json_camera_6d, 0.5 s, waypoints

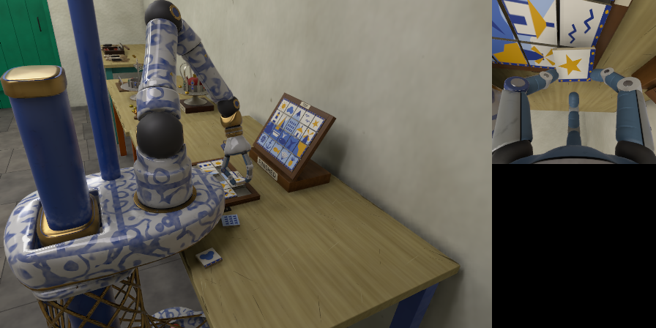R -8 51 1093, 20 97 12, 98 -20 2, 47, tips 0 -35 146, 31 19 147, -20 11 143. Base. Camera 626, 4 -88 -47
{"arm": {"position": [-0.008, 0.051, 1.093], "rotation": [-0.046, -0.111, 0.993, 0.979, -0.203, 0.022], "gripper": 0.047, "thumb": [0.000, -0.035, 0.146], "index": [0.031, 0.019, 0.147], "middle": [-0.020, 0.011, 0.143]}, "base": [0.000, 0.000, 0.000]}

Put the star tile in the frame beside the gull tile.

{"arm": {"position": [-0.002, 0.067, 1.076], "rotation": [0.104, -0.086, 0.991, 0.984, -0.138, -0.115], "gripper": 0.032, "thumb": [0.000, -0.026, 0.144], "index": [0.022, 0.007, 0.143], "middle": [-0.020, 0.011, 0.143]}, "base": [0.000, 0.000, 0.000]}
